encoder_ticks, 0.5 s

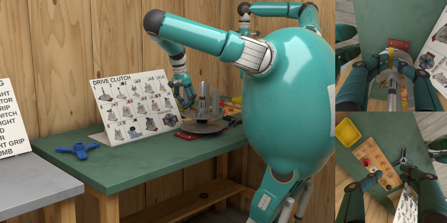R joints 112 92 -90 109 111 -91 -104, 400 -345 312, -1 0 -100, -80 60 0, 37, tips 0 -27 145, 12 26 147, -12 27 147. L joints 111 62 -107 116 -71 54 66, 388 122 163, -6 -20 -98, 100 0 -6, 6, tips 0 11 144, 12 -12 145, -12 -13 145. Torso joints 480. Base. Camera -708 1471 604, 64 -72 -26, -75 -66 -1
3328,3094,1020,3293,3316,1012,866,37,0,-27,145,12,26,147,-12,27,147,3313,2757,835,3371,1244,2664,2799,6,0,11,144,12,-12,145,-12,-13,145,480,0,0,2048

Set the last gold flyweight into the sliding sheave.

3328,3094,1020,3293,3316,1012,867,37,0,-28,145,12,26,147,-12,27,146,3361,2677,813,3417,1160,2536,3221,0,0,-8,134,12,4,138,-12,3,138,480,0,0,2048
